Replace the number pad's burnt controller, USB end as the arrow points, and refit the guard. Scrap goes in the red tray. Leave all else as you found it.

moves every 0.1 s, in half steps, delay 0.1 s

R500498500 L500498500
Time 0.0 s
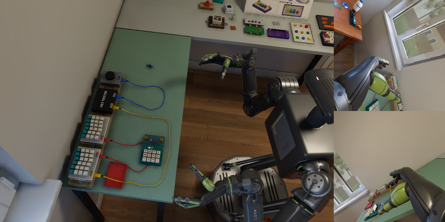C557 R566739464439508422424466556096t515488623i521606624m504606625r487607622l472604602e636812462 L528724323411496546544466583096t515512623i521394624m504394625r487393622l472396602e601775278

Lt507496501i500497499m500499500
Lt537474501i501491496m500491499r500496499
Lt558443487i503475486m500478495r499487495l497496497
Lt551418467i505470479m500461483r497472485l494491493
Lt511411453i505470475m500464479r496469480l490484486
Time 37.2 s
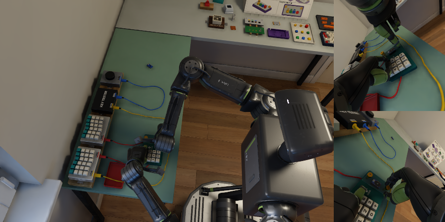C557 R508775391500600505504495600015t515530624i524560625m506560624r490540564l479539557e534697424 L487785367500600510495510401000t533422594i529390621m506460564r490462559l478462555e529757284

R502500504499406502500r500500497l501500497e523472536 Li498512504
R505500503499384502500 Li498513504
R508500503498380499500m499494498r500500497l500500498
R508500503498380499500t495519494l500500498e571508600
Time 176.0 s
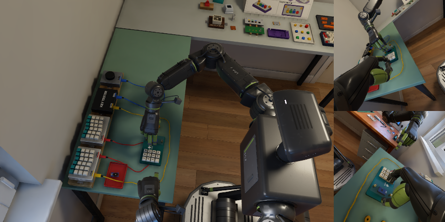C557 R499771393500600498487498401054t515513624i524582625m507582625r490540566l479539560e561711458 L501766329499599514505514401000t533422594i529390621m506460564r490462559l478462555e540759248

R502520497497498500500
R501510498
R500502497
hold
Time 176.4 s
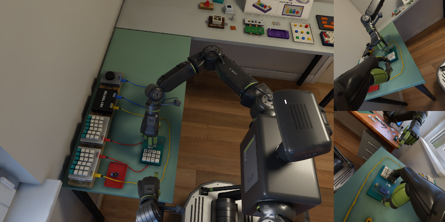C557 R499775392500600496488496401054t515513624i524582625m507582625r490540566l479539560e561714458 L501766329499599514505514401000t533422594i529390621m506460564r490462559l478462555e540759248

R501498496
R501498496
R501496498
R500490503
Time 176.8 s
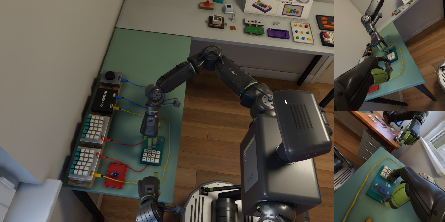C557 R499775392500600496488496401054t515513624i524582625m507582625r490540566l479539560e561714458 L501766329499599514505514401000t533422594i529390621m506460564r490462559l478462555e540759248

R502478504e499484502
R504470505
R505478503
hold
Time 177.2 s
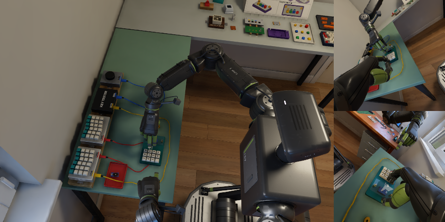C557 R499772393500600496488496401054t515513624i524582625m507582625r490540566l479539560e561712458 L501766329499599514505514401000t533422594i529390621m506460564r490462559l478462555e540760248

hold
hold
hold
R492490521500494500500t500506500i500494500m500494500
R480484549500488500500t500512500i500488500m500488500
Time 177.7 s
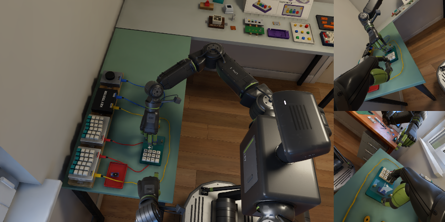C557 R499771393500600496488496401054t515513624i524582625m507582625r490540566l479539560e561711458 L501766329499599514505514401000t533422594i529390621m506460564r490462559l478462555e540760248

R469488574499484502500t500512500i500488500m500488500
R464498585499480502500t500503500i499496500m500496500
R469512574500484500500t500504499i499498500m499498499r500500499l500500499e477512484
R480524552500488500500t500502500i500496500m500496500r501500500l500501500e476510483
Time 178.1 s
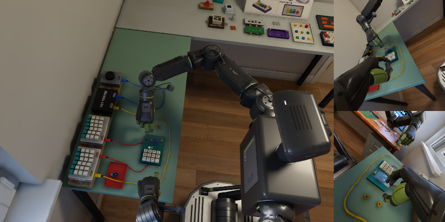C557 R492769410500600495501495400033t515523624i524571625m507571625r490540566l479539560e559714456 L501766329499599514505514401000t533422594i529390621m506460564r490462559l478462555e540760248

R491536526i500496500r501500500l500501500
R498538506t500502500i500497500r500500501l500500501
R503526500t500504499m500498499r499500500l500499500
Rt501511498i499495499m499496498r499500497l500500498
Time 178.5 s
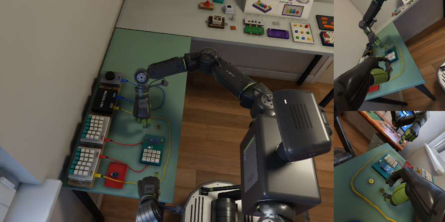C557 R490776415501600495505495400026t515525624i524567625m507566625r491540566l479540560e557716455 L501766329499599514505514401000t533422594i529390621m506460564r490462559l478462555e540759248

Rt500501500i500499500m500499500r500500499l501500500
Rt500505499i500497499m500497499r500500499l501500499
R501498498t499495501i501502500m500503501r500500502l500500501
R504508498i500502501
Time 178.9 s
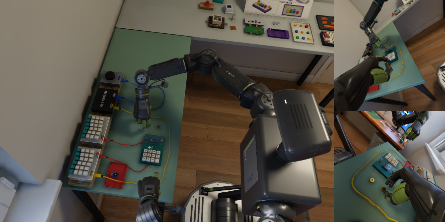C557 R490778415500600495505495400019t515531623i523564625m506564624r490540565l479539559e557717455 L501766329499599514505514401000t533422594i529390621m506460564r490462559l478462555e540759248

R507520497m500503501l500500501
R507522497t500498501
R506518499
R503510500
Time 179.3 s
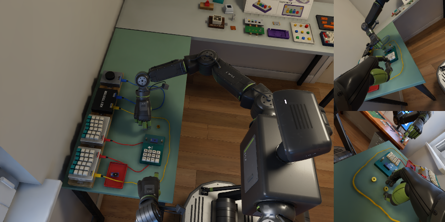C557 R491781414500600495505495400024t515527624i523566626m506566625r490540566l479539560e557719455 L501766329499599514505514401000t533422594i529390621m506460564r490462559l478462555e540759248

R501502498
hold
Rt500506500i500494500m500495500
hold
Ri500494500m500495500
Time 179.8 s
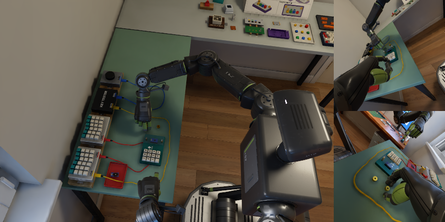C557 R491782415500600495505495400023t515528625i523565626m506566625r490540566l479539560e557719455 L501766329499599514505514401000t533422594i529390621m506460564r490462559l478462555e540759248

Rt500506500i500496500m500495500
Rt500504499i500497499m500499500r500500499
Rt501509498i500495499m500497499r500500498l500500498
Rt501513496i499493498m500495498r500500497l501500497
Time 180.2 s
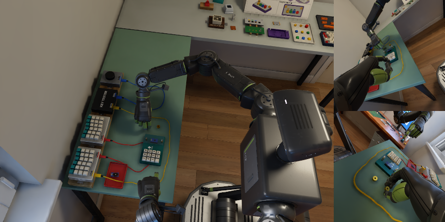C557 R491782415500600495505495400011t515533625i523559626m506560625r490540566l479539560e557719455 L501766329499599514505514401000t533422594i529390621m506460564r490462559l478462555e540759248

Rr500500497
R502498497i499493498m500495498r500500497l501501497
R502490497r500500497
R501480498r500500497l500500498
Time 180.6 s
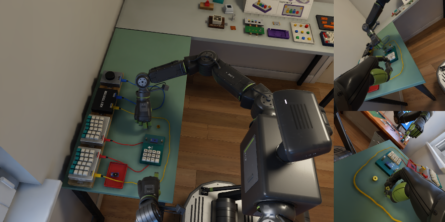C557 R491783415500600495505495400008t515536624i524557626m507559625r490540563l479539557e557719455 L501766329499599514505514401000t533422594i529390621m506460564r490462559l478462555e540759248

R501468498t502510497r500500497l500500498
R503464500
R503476500t502508497i498495498r500501497l500501498e497486500
Rt502508498i499496498m499496499l500501498
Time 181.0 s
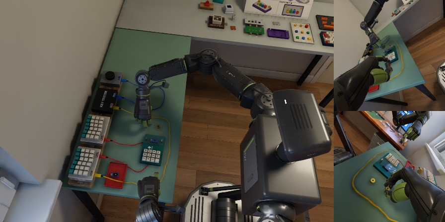C557 R491777415500600495505495400007t514536624i524557626m507559625r490540559l479540554e558717455 L501766329499599514505514401000t533422594i529390621m506460564r490462559l478462555e540759248

Rt502507498m499497499
Rt502510497i499495498m499496498r500501499l500501498
R502492497t502511497m500496498
R502472487500502500500t502509498m500497499r500501499
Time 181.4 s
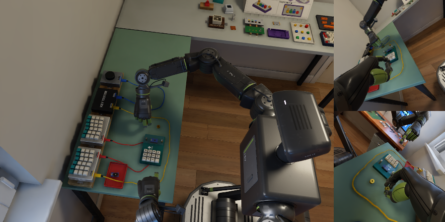C557 R491776415500600495505495400007t515535624i524557625m506558625r490541557l478541552e558716455 L501766329499599514505514401000t533422594i529390621m506460564r490462559l478462555e540760248

R502454470500506500500t502507498i499496499m500498499r499501499
R501464437500514500500r499502499
R501486410500522500500t502506498r500501500l500500501e493486495
R502502415498520499500t501505498
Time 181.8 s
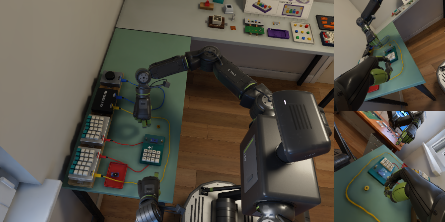C557 R491770408500600495500495400008t515536624i524557626m506558625r490542556l478542551e558714456 L501766329499599514505514401000t533422594i529390621m506460564r490462559l478462555e540760248

R501506440500514500500t501506498r500500501l501500501
R503506468500508500500t501508498i498494498m500497499
Rt501507498i499495498m500498499
R503498500
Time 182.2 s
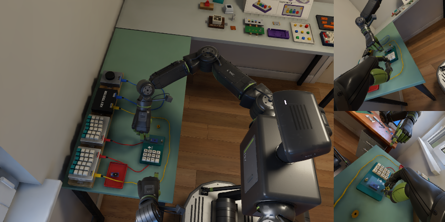C557 R491771394500600495488495401008t515535624i524557625m506558624r490543557l478542552e556712454 L501766329499599514505514401000t533422594i529390621m506460564r490462559l478462555e540759248

Rr500500499
hold
R502502501
R502508504
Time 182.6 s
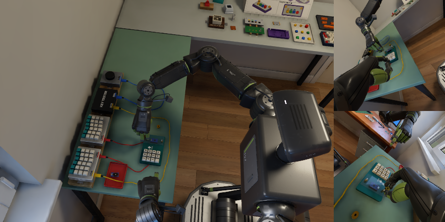C557 R491771394500600495488495401008t515535624i524557625m506558624r490543557l479542552e556713455 L501766329499599514505514401000t533422594i529390621m506460564r490462559l478462555e540759248

R502510504
R503510500
hold
R503504500500500500500t502509498
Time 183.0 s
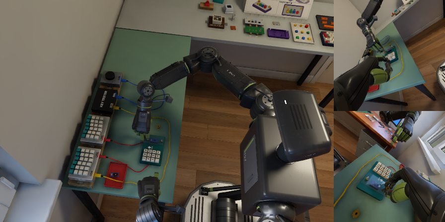C557 R491773395499600495488495401007t515535624i524556625m506558624r490543556l479542552e556714455 L501766329499599514505514401000t533422594i529390621m506460564r490462559l478462555e540759248

Rt502510497i498495498m500497499l500500499
Rt502511497i498494498
R504502498
R504492498
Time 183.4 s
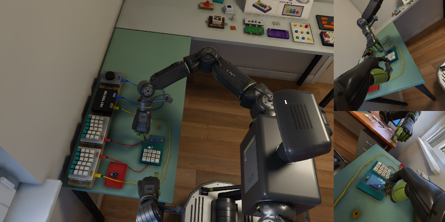C557 R491773395499600494488494401007t515535624i523557625m506558624r490543556l478542551e556714455 L501766329499599514505514401000t533422594i529390621m506460564r490462559l478462555e540759248

R503484500
R501486498t502509497i499494498
hold
hold
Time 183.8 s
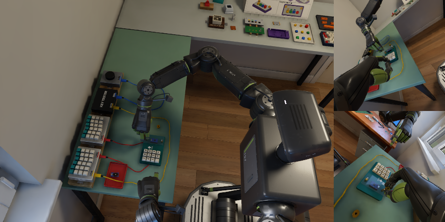C557 R491771395499600495488495401007t515536624i523557625m506558624r490543556l478542551e557713455 L501766329499599514505514401000t533422594i529390621m506460564r490462559l478462555e540759248

R503496500t502508498
hold
R503502500
R502508497
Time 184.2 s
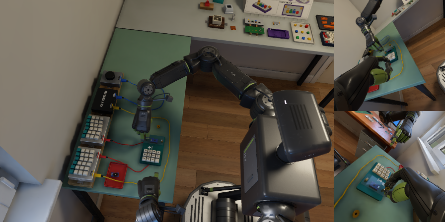C557 R491771395499600495488495401007t515535624i524557625m506558624r490543556l478542551e557713455 L501766329499599514505514401000t533422594i529390621m506460564r490462559l478462555e540759248

R501506498
R500502500
R501500498t502507498i499495498m501499500
R503498495
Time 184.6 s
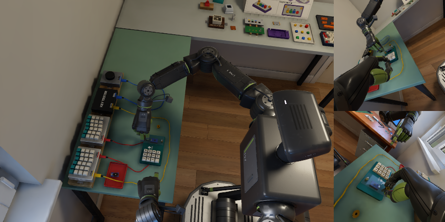C557 R491773395499600495488495401007t515535624i524557625m506558624r490543556l478542551e556714455 L501766329499599514505514401000t533422594i529390621m506460564r490462559l478462555e540759248

R505498496
Rt501507498m500498499
R504498501
R503498502
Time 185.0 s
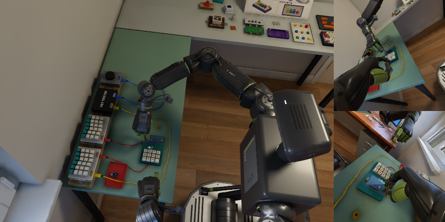C557 R491773394499600495488495401008t515535624i524557625m507559625r490543556l478542551e557714455 L501766329499599514505514401000t533422594i529390621m506460564r490462559l478462555e540759248

hold
R502498501
R500500500
hold
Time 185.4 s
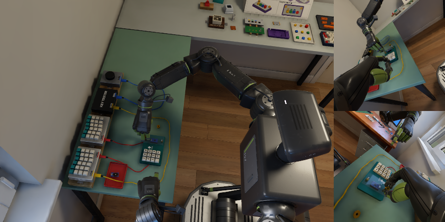C557 R491773395499600495488495401008t515535624i524557625m507559625r490543556l478542551e557714455 L501766329499599514505514401000t533422594i529390621m506460564r490462559l478462555e540759248

R501502498
R501504498
hold
hold
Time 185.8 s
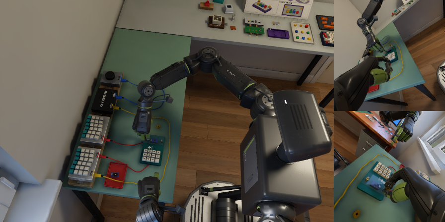C557 R491773394499600495488494401008t515535624i524557625m507559625r490543556l478542551e557714455 L501766329499599514505514401000t533422594i529390621m506460564r490462559l478462555e540759248

hold
Rt502509497i498494498m500496498 L502506531497502500500
R501498498500492500500t503510497i498493498m499495498 L503516564496506499500
R500500500499452502500e462504468 L503522588494508501500
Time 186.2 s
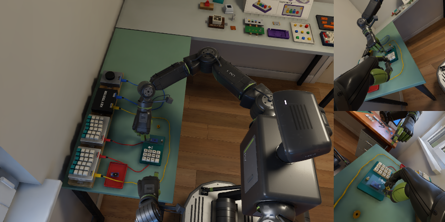C557 R491774394499600495488495401008t515536624i524557625m507559625r490543556l478542551e557714455 L501767331499599514505514401000t533422594i529390621m506460564r490462559l478462555e539760250

R501500498499410502500t502511497m500494498 L502526600493510503500
R501500498499388502500i499491497m500495498 L502528604494510501500
R504500498500384500500t499510496e418506397 L502526600494510501500
R506500499502384501500t496509497i499492497m500497499 L503528586494508501500
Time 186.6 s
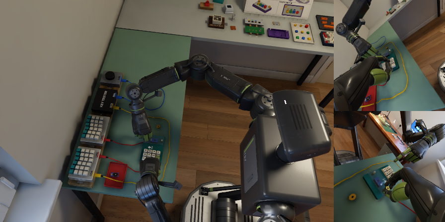C557 R491774394502600495543494410007t519536624i524558626m506558624r490543556l478542551e545717443 L501773352500600509498509400000t533422594i529390621m506460564r490462559l478462555e532760267

R503498500500384503500t494507498 L504534567496506502500
R504500501500382503500t493506498e453494407 L503540537
R504498498500390500500t493507498i499497499m500494498e469480423 L503542510
R502498497503432500500t493505498i499500500m500496498 L501540496
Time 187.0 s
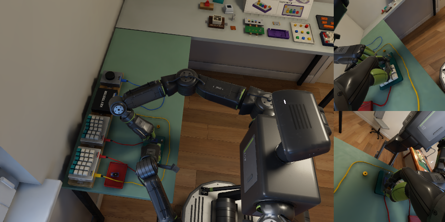C557 R491774395504600498597495474003t520538624i523552624m506559625r490543556l478542551e532716423 L501781367500600505493505400000t533422594i529390621m506460564r490462559l478462555e530761280

R502498494502484501500t493504499i500501501 L500534493
R502498497500544500500t495502499i500502501m500498499 L502526494
R502498497500592500500t495501499r500500501l500500501e520510548 Li499502501
R501500498500614500500t495501499i501502500m500499499r500500502l501499502 Li499502501
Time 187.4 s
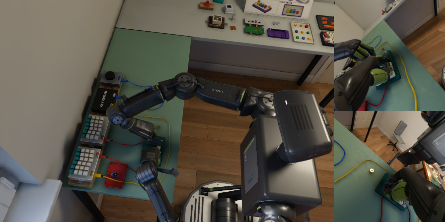C557 R491774395505600500599495490004t518537624i523553624m506559625r490543556l478542551e531715419 L501785366500600509493509401000t533422594i530386619m506460564r490462559l478462555e533763278

R500498497500620500500t496500499m500498499r500499503l501499503e552502596 Li499503502
R498498499500620500500t497501499m500496498r500499503l501499503 L504516501490500500500
R500498500498618499500t498506499i500499500m500494498l500500501 Li498504502
R500498503498618499500t500510497i499496498m499491496r500500499l500500499e582490595 Li498506503
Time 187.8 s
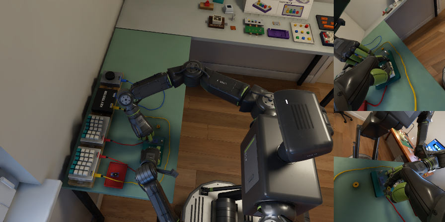C557 R491774394503600497557496418008t515535624i524555624m507561626r490542559l479541554e541715439 L501786366501600510493510401000t533422594i530386619m506460564r490462559l478462555e533763278

R500496503500616500500t500513496i498494498m499490496r500501498l500501498 Li498507503
R499496502500604500500t500513495i498493497m499489495r500501497 Li498508503
R498496503499590502500t500512496l500501498e556468542 Li498509504e498494506
R497498505500580503500i499494498e539450525 Li499509504
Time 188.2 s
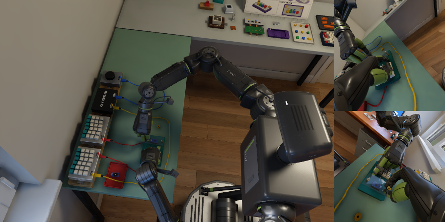C557 R492774394500600495477495403005t515537624i523554624m506561626r490542558l478541552e558712456 L501786367501600510493510401000t533422594i529387620m506460564r490462559l478462555e533764278

R497496505502566501500m499489495r500501499 Li499510504
R497496505502554501500 L502518497i499509503
R498498506502550501500t499511496
R500498507502548501500t499510497m500490496e506484502 Li499510504
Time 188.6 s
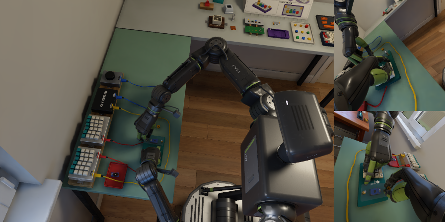C557 R491774393497600496432495427005t516537624i524554624m506560625r490543556l478542551e563703459 L501785367501600510493510401000t533422594i529387620m506460564r490462559l478462555e533763278

R501498506501550498500t498508498i499496499m500492497e509518509 Li498512504
R501500506504558498500t498507498e506542509
R500500507506566499500t498505498i499498499m500493497
R499500509504572501500t499503499m500494497 Li498513504
